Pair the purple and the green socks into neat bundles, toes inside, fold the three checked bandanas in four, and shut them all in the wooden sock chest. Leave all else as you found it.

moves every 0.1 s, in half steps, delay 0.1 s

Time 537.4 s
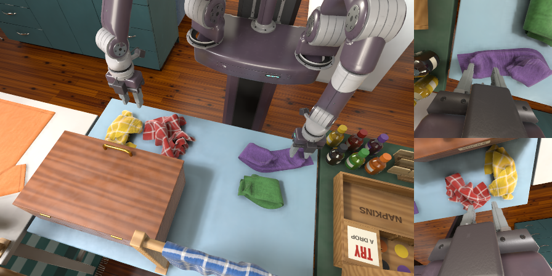C556 R443662391500600500403500526039e469546418 L591703370500600500400500501042e591576379

L528504520500472500500
L519504515500478500500
L512502511500486500500
hold
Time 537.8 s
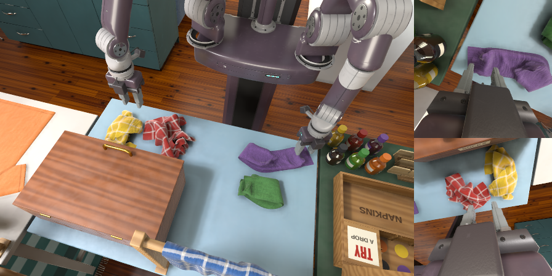C556 R443662391500600500403500526039e469546418 L595704373499600500401499485042e594576382

L501500502
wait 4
L500500503
hold
hold
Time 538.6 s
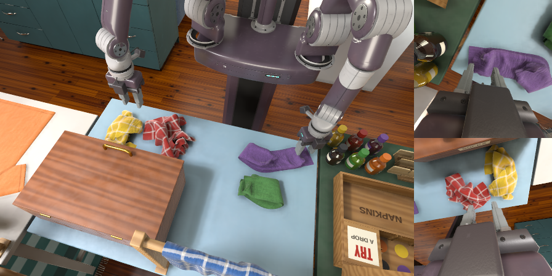C556 R443662391500600500403500526039e469546418 L595704374500600500401500484042e595577382

hold
L503510503500498500500
L507522505
L507536505500498500500
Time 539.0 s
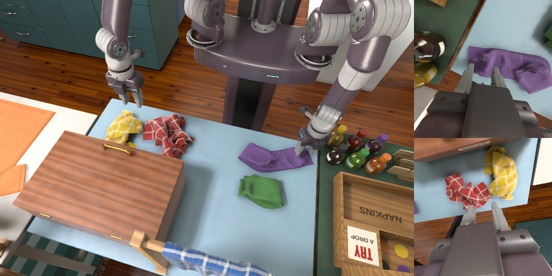C556 R443662391500600500403500526039e469546418 L595705374500600500401500483042e595578382

L504542502500498500500
L503538500
L501528502
L501514502
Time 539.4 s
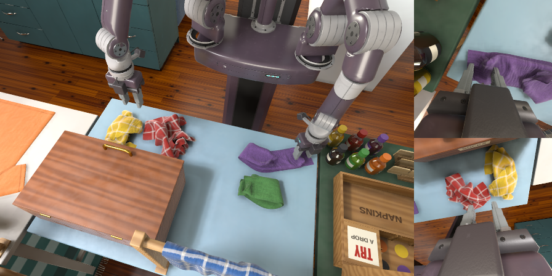C556 R443662391500600500403500526039e469546418 L596714374500600500402500482042e596587382

hold
L501504502
hold
L500502503500500500490
L496504501499500498490
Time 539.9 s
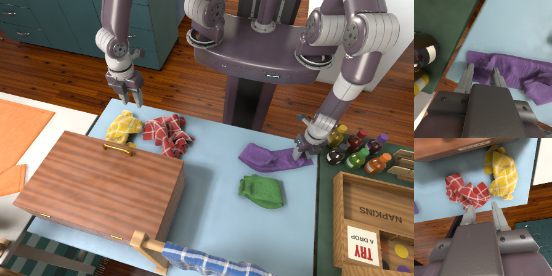C556 R443662391500600500403500526039e469546418 L596714374499600500402499482042e596587382

L493504501499500498490
L492504499500500500490
L490504498500500500490
L490504498502500499490
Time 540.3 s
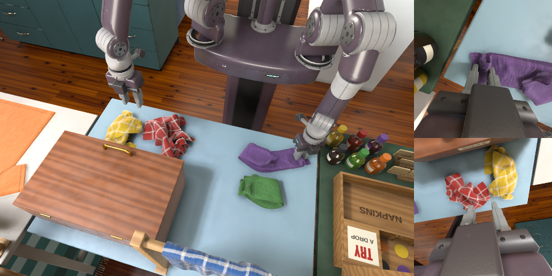C556 R443662391500600500403500526039e469546418 L594714374500600499402500482022e594588383

L489504499500500500490
L490504501500500500493
L490504501500500500494
hold
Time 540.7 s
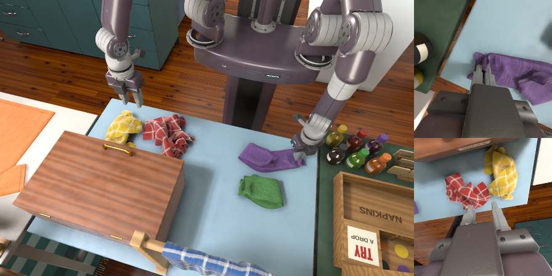C556 R443662391500600500403500526039e469546418 L592714373500600500402500482008e592588383

hold
hold
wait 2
L498498501
L497490500
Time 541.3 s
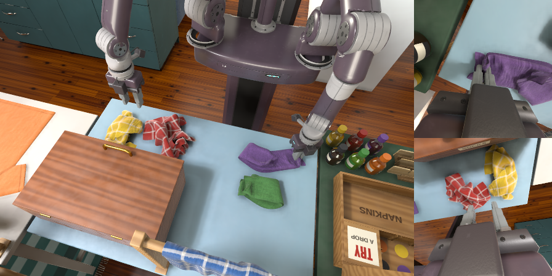C556 R443662391500600500403500526039e469546418 L591714373500600500402500482008e591587383

L494476500
L493462501500502500500
L489458502500504500500
L484458500501506502500
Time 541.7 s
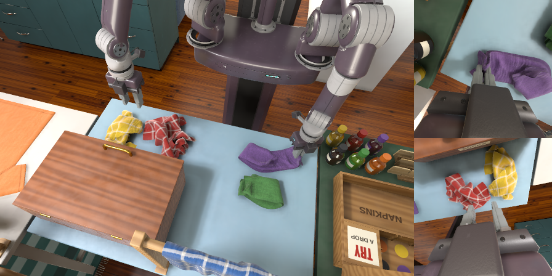C556 R443662391500600500403500526039e470546418 L590708373501600500401501483008e590581383

L479460497501506502500
L473462497500508500500
L468466496500508500500
L466472498501510502500
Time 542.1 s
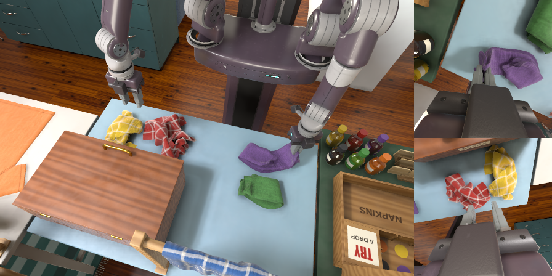C556 R443662391500600500403500526039e470546418 L584700372501600500401501489008e585573382

L462476496501512502500
L459480493498512501500
L458486497498512501500
L457490500501514502500
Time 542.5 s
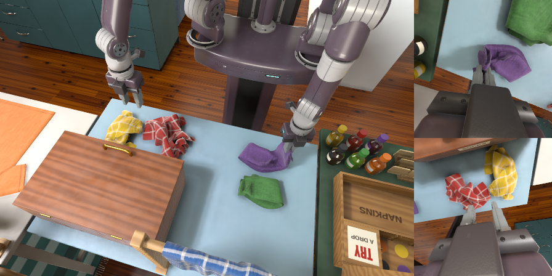C556 R443662391500600500403500526039e470546418 L575695370500600499400500497008e578568381

L456498504501514502500
L456504507500514500500
L458508510498514501500
L460512511500514503500
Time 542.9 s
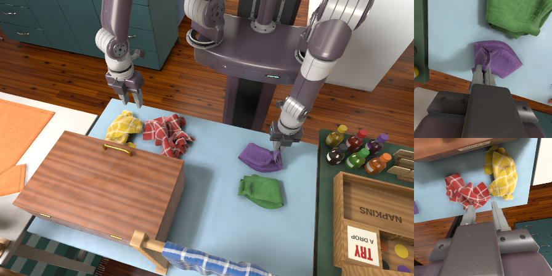C556 R443663391500600500403500526039e470546418 L567696371501600500400501506008e572568380

L461520510501514502500
L463524509500514500500
L465528509500514500500
L470530508500514503500
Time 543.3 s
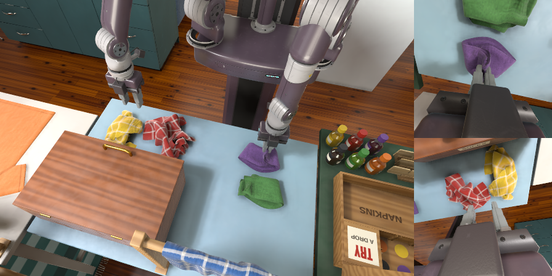C556 R443663391500600500403500526039e470546418 L558701372501600500402501518008e563574381

L474532507500512503500
L480532504498508501500
L488524505500506500500
L494516505
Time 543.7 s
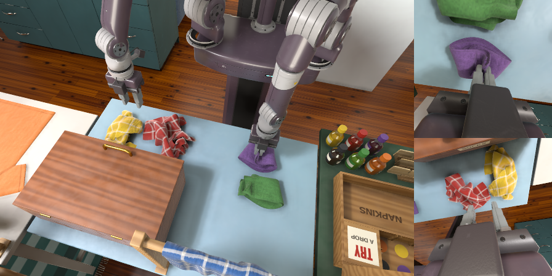C556 R443662391500600500403500526039e470546418 L553707373501600500403501524008e559581381

hold
L501502502
hold
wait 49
L499498498
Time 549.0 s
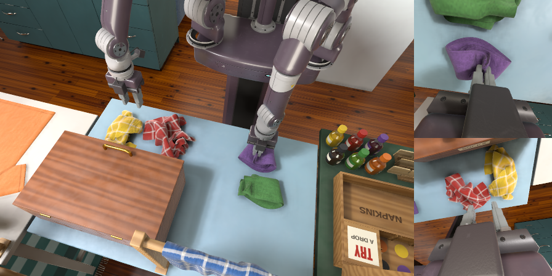C556 R443662391500600500403500526039e470546418 L553709373500600500403500525008e558582381

L495498497
L493498495
L495498497
hold
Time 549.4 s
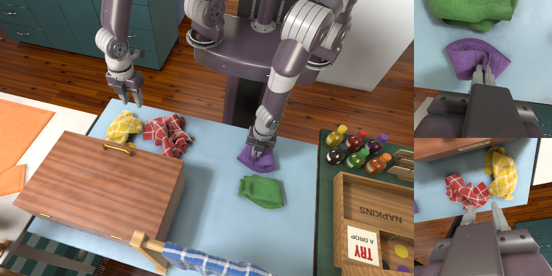C556 R443663391500600500403500526039e469546418 L551708372501600500403500525008e557581380

L500498500
hold
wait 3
L501498502500502500540
L500496503500502500540
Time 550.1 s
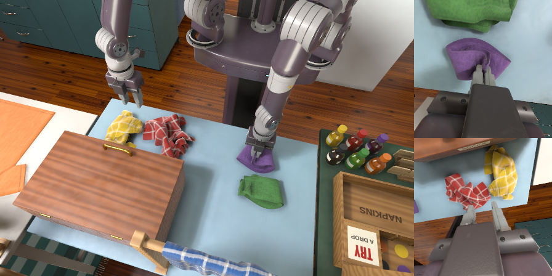C556 R443662391500600500403500526039e470546418 L551708372500600500403500525013e556581380

L500496503500500500529
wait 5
L503498500
hold
hold
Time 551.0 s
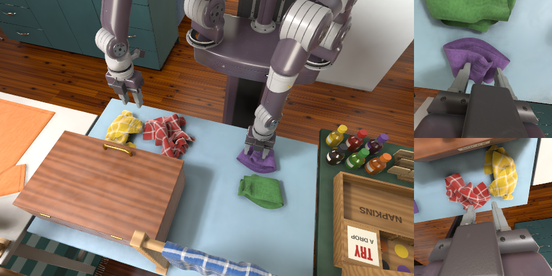C556 R443662391500600500403500526039e470546418 L551708372501600500403500525056e556581380

hold
L498502504
L492504507
L481504509498502501500
L472502511
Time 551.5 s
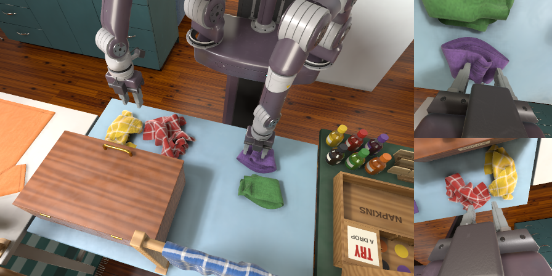C556 R443662391500600500403500526039e470546418 L548709373500600500403500525056e555582381

L466500513501504502500
L463498516501504502500
L463500516500506500500
L465500517
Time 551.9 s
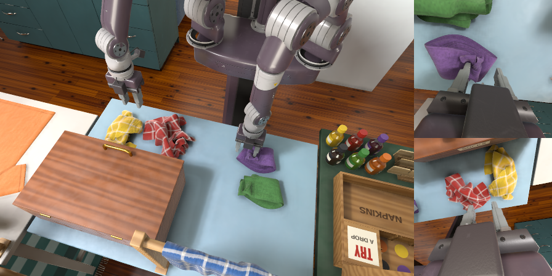C556 R443663391500600500403500526039e470546418 L542709375500600500404500528056e549581381

L465502517500504500500
L465502517501506502500
L466502516
L469502513500504503500
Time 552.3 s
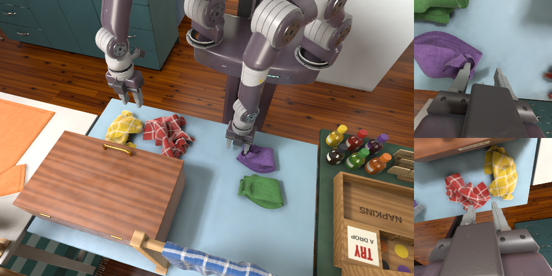C556 R443663391500600500403500526039e470546418 L532709379501600500405500532056e539582384

L478502511498504501500
L488500508
L497500505
hold
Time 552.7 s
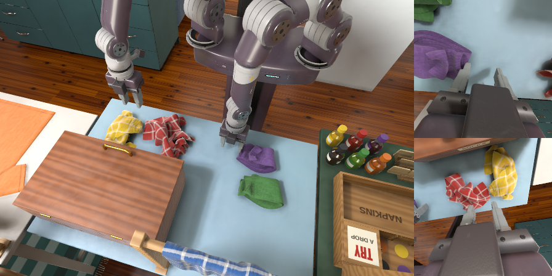C556 R443662391500600500403500526039e470546418 L529709380500600500406500533056e537583386

hold
hold
L501498502
hold
L501496502
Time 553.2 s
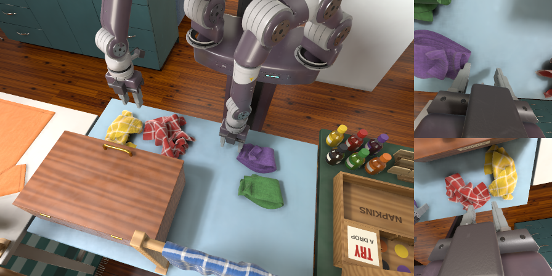C556 R443663391500600500403500526039e470546418 L529710380500600500406500533056e537583386

L503486500
L506472500500496500500
Re501500502 L507458499500492500500e499458493
L514454498500492500500
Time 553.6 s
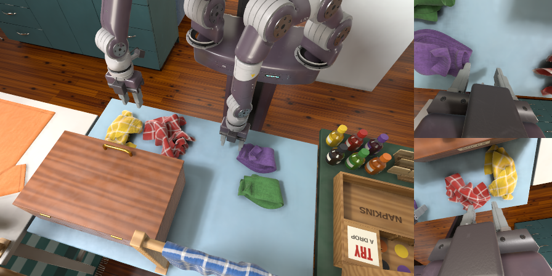C556 R443663391500600500403500526039e470546418 L529704380500600500405500531056e537577386

L533470492
L555488487500498500500
L575496480
L587496478
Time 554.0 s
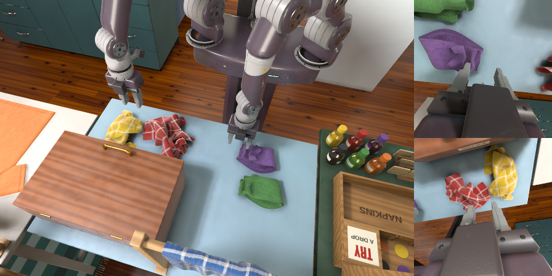C556 R443663391500600500403500526039e470546418 L539700377500600500404500528056e546573383

L585498476
L572502480
L549518486
L527532492
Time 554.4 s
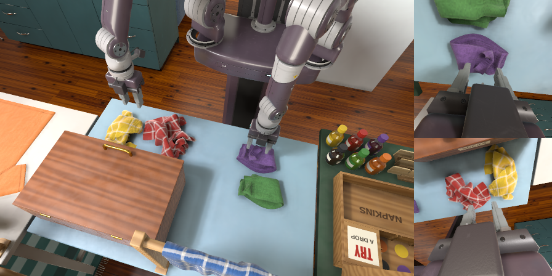C556 R443662391500600500403500526039e470546418 L554702373499600500404499528056e559575380

L515534495
L506526498
L497514503
L488504505
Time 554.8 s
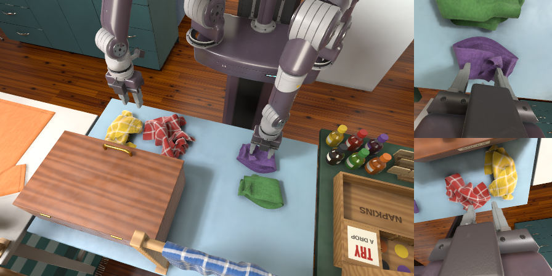C556 R443662391500600500403500526039e470546419 L555708373500600500404500528056e560581380

L480502507
L471502509
L465502512
L461500513
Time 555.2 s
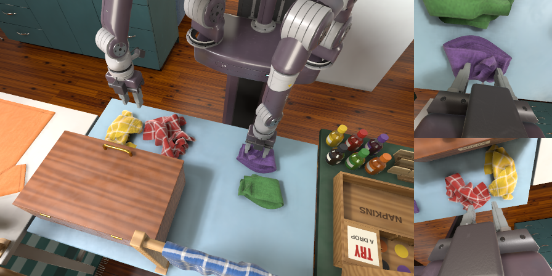C556 R443663391500600500403500526039e470546418 L549709374500600500404500528056e555582382

L461500513
L462498514
L464500513
L464500513
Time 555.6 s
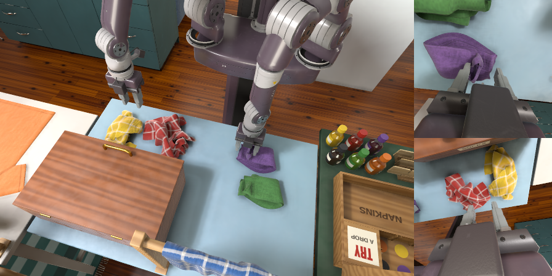C556 R443663391500600500403500526039e470546418 L541708376500600500404501528056e549582383

L464500513
L464500513
L465502512
L468502512
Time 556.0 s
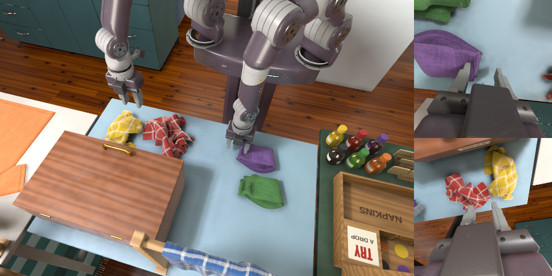C556 R443663391500600500403500526039e470546418 L532709378500600500404501528056e540582385

L479502510
L488500505
L495500504
hold
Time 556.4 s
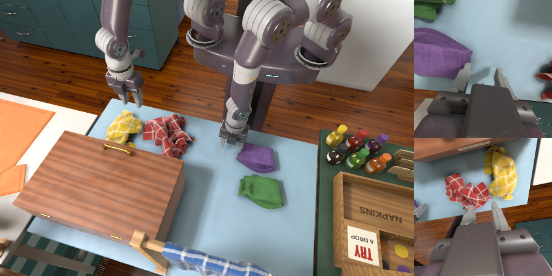C556 R443663391500600500403500526039e470546419 L528709380500600500404500528056e537582386

hold
hold
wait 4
R504500499497496503536 L504496502
R506500495494492505500 L504494502
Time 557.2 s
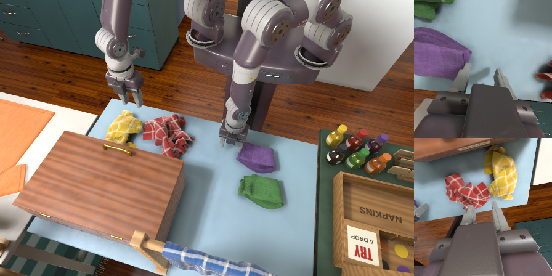C556 R443663391499600500403500525043e470546419 L528709380500600500404500528056e537582386

R511502491492486509500 L504490502
R515504487489480512500 L506486500
R517506483486476515500 L506484500
R518506481485476516500 L504482499
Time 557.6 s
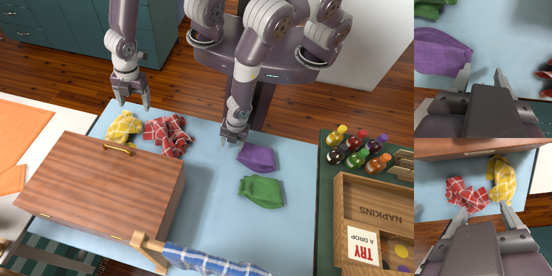C556 R445664388492599491401493512075e473546419 L529707379500600500404500528056e537580386

R520504480485476516500 L504482502
R519504479486476517500 L504482502
R517504480486476517500 L504482502
R520504480486476517500 L506482500
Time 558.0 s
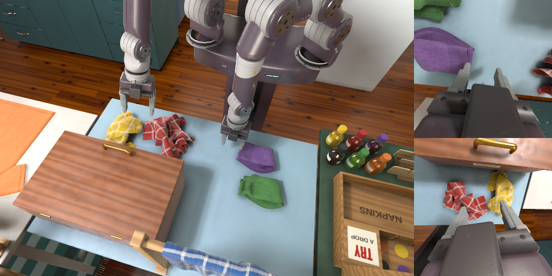C556 R449665384483596478402482495075e476546418 L529703379500600499404500528056e538576386

R521504479486476517500e520512504 L506484500
R521506479485476519500e518514503 L506484500e495484491
R521504479485476519500e514516498 L506482500e496482493
R520502477486476517500 L506482500e500482497
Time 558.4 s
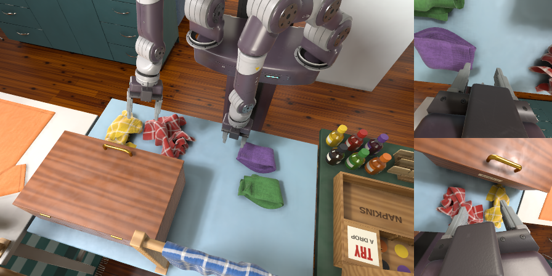C556 R452667380476591466406469483075e478548418 L530700379500600500404500528056e538574385

R520504480487476519500 L506484500e503488500
R521504482486476520500 L503482500e503484500
R521504482485478519500 L504482502
R520504480485478519500 L507482499
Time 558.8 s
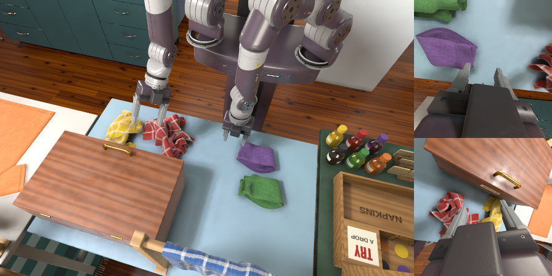C556 R456668375471582451417453470075e480552414 L531696379500600500404500528056e539569385

R521504479486478520500 L516480494
R521502479486478520500 L531476487
R523502480486478520500 L550470472
R523504480486478520500 L565466459500498500500
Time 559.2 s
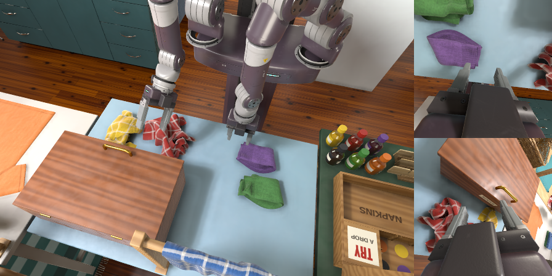C556 R460669370468572438431438463075e480558410 L536691376500600500404500528056e544564383

R523502480484480522500 L568466457
R523502480484480522500 L565468459
R523504480486480523500 L562466462
R521502482484482522500 L559464462502498499500
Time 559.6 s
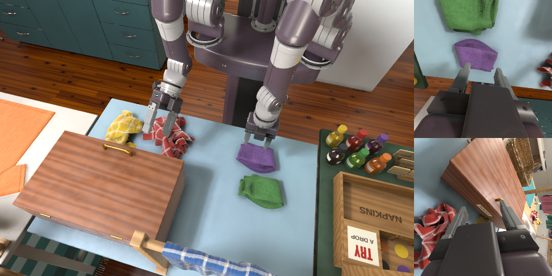C556 R464670366468561427445426461075e481564406 L549685368499600499404500528056e554559378

R521502482483482523500 L561464460
R523502480483482523500 L561464460e567474498
R523502480484482524500 L560464459500498500500e565476505
R524502482484484524500 L562466462e558478505
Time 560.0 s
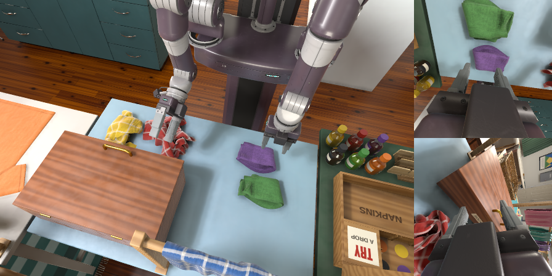C556 R469671362470547417464414465075e483574401 L561678360499600500404499527056e567553375

R523500480483484523500 L564466463e552478502
R523502480483486523500 L562468462e551482504
R522502483483486523500 L561470463500498497500
R521500487484488522500 L558470466
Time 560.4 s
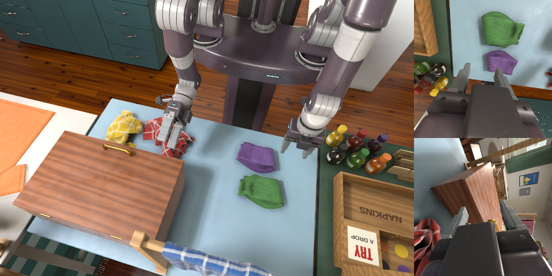C556 R474672357473529408485404475075e486588397 L575671351499600500403499525056e581548377

R516500491488492516500 L541476475
R510500494494494511500 L527484485
L512492492
hold
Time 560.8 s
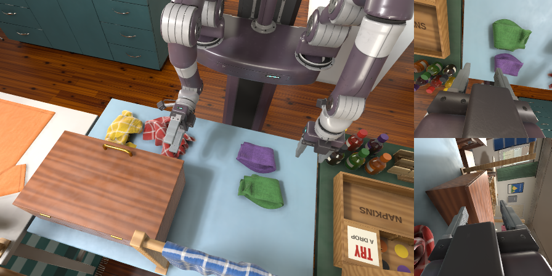C556 R476672355475521405495402480075e487593396 L582667347500600500403500525056e586547378

hold
hold
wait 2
L500498503
hold
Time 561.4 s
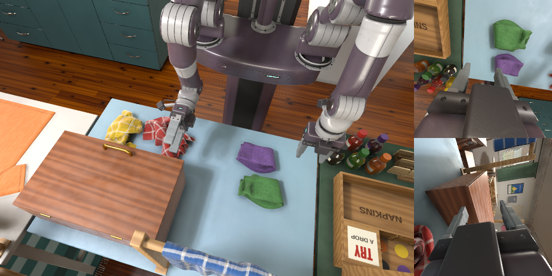C556 R476672355475521405495402479075e487592396 L582667347500600500403500525056e586547378

hold
R498500494
R496502483
R493504474
R492506470
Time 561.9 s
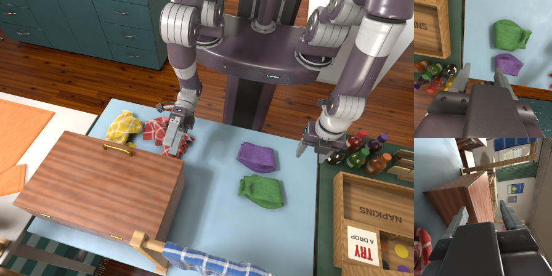C556 R476672352475521405495402480075e487593396 L582667347500600500403500525056e586547378

R492504473
R493502480
R496496493
R499488498
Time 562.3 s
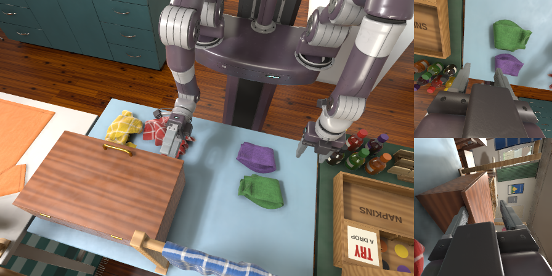C556 R474673347475521405495402480075e486593394 L582668347500600500403500525056e586547378

R500478500
R500470500502500499500
R500464500502500499500
R500462497503500500500
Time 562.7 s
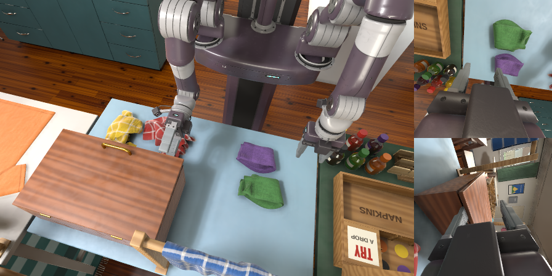C556 R474669346476522406494403478076e486589395 L582667347500600500403500525056e586547378

R499462493504500499500
R496462490504500499500
R495464488504500499500
R497464487
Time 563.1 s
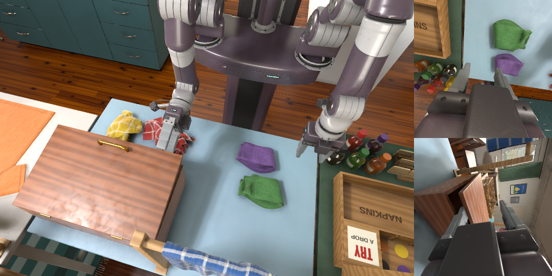C556 R474661345476527407493404474076e487577399 L582667347500600500403500525056e586547378

R495466485502500499500
R496466483504500499500
R494468481504500499500
R494472481
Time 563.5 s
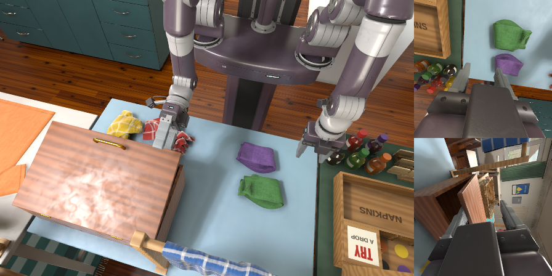C556 R473654341476530408493405471076e488569402 L582667347500600500403500525056e586547378

R497480487502500499500
R498486491
hold
hold
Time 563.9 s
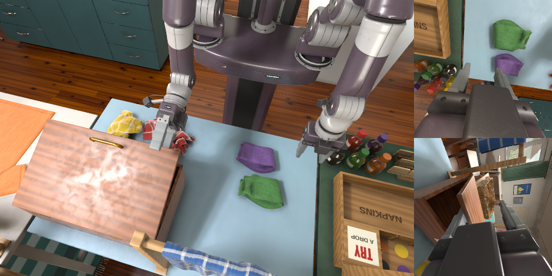C556 R472652339476531408492405470076e488566404 L582667347500600500403500525056e586547378

hold
R499490496500500500500
R496482490503500500500
R493470480504500499500
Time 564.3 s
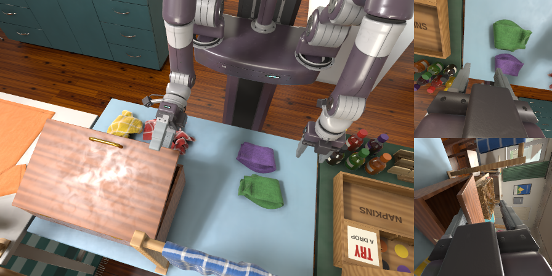C556 R472650338476532408492405469076e489564405 L582667348500600500403500525056e586547378

R491460471506500498500
R488456462506500498500
R489454460507500499500
R487452458507502499500
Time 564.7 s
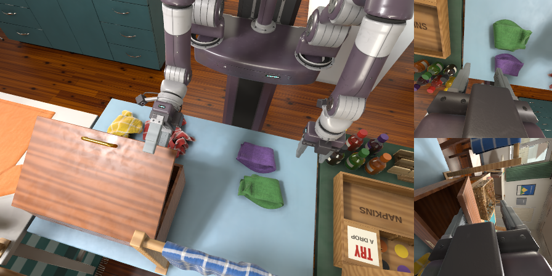C556 R470643331477537410491407464076e489558408 L582668347500600500403500525056e586547378

R487454458509502498500 L500498503
R489458457507500496500
R488460455506500498500
R485464452506500498500
